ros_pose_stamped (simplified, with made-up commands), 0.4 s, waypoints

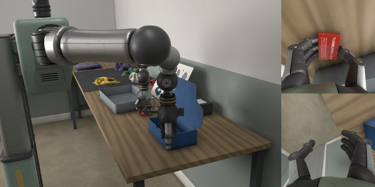R 440 -282 967, 0 -1 -100, 43 90 -1, 73, tips 0 -46 145, 23 44 147, 0 44 147, -23 44 147. L 578 373 838, 0 0 -100, -90 44 0, 50, tips 0 35 145, 23 -33 147, 0 -33 147, -23 -33 147. Base. Camera 67 -1100 1425, 30 91 -29, 94 -33 -5
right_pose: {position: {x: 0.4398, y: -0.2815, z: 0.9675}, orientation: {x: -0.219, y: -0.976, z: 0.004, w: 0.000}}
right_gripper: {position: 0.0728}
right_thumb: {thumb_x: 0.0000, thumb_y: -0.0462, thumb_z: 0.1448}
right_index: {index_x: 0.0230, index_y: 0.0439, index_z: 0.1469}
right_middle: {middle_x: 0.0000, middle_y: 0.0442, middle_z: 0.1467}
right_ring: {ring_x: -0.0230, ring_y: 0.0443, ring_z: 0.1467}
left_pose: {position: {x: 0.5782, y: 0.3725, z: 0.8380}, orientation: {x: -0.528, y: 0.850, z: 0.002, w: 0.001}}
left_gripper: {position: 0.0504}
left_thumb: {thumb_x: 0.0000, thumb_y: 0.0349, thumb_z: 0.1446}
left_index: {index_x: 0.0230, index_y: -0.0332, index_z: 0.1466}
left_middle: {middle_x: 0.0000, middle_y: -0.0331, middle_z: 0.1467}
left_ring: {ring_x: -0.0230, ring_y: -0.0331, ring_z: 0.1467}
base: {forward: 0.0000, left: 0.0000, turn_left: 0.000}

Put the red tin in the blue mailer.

right_pose: {position: {x: 0.4401, y: -0.2809, z: 0.9675}, orientation: {x: -0.219, y: -0.976, z: 0.003, w: 0.000}}
right_thumb: {thumb_x: 0.0000, thumb_y: -0.0469, thumb_z: 0.1449}
right_index: {index_x: 0.0230, index_y: 0.0441, index_z: 0.1470}
right_middle: {middle_x: 0.0000, middle_y: 0.0442, middle_z: 0.1466}
right_ring: {ring_x: -0.0230, ring_y: 0.0442, ring_z: 0.1467}
left_pose: {position: {x: 0.5776, y: 0.3722, z: 0.8827}, orientation: {x: -0.527, y: 0.850, z: 0.003, w: 0.000}}
left_gripper: {position: 0.0358}
left_thumb: {thumb_x: 0.0000, thumb_y: 0.0230, thumb_z: 0.1425}
left_index: {index_x: 0.0230, index_y: -0.0270, index_z: 0.1453}
left_middle: {middle_x: 0.0000, middle_y: -0.0269, middle_z: 0.1454}
left_ring: {ring_x: -0.0230, ring_y: -0.0268, ring_z: 0.1455}
base: {forward: 0.0000, left: -0.0003, turn_left: -0.001}
